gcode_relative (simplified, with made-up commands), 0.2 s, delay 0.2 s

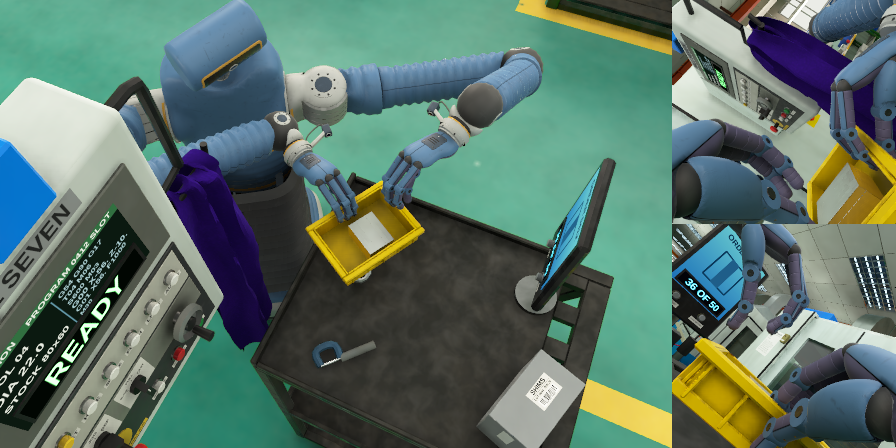R 461 263 140, 64 39 -66, 59 31 75, 9, tips 15 24 144, 23 49 143, 6 47 142, -11 51 138. L 484 368 216, 43 -39 -81, -33 77 -55, 34, tips 15 -15 145, 23 -64 142, 6 -64 142, -11 -65 137. Camera 1057 198 1209, -47 3 -88, 12 99 -3

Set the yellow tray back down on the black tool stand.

T1 G91 G1 X0.3 Y0.7 Z-0.4 A0.3 B-0.2 C0.0 S0.0
T2 G91 G1 X-4.6 Y4.7 Z-17.5 A-5.6 B1.4 C-0.4 S30.7
T2 M100 (thumb) 0.0 0.8 -0.1
T2 M100 (index) 0.0 -2.5 0.2
T2 M100 (middle) 0.0 -2.1 0.9
